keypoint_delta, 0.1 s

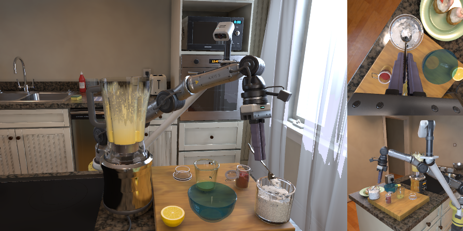R 234 276 638, 10 96 -26, -79 -8 -61, 6. Camera 464, 0 25 97, 100 -1 0

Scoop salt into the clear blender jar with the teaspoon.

R500500501498498492507499499
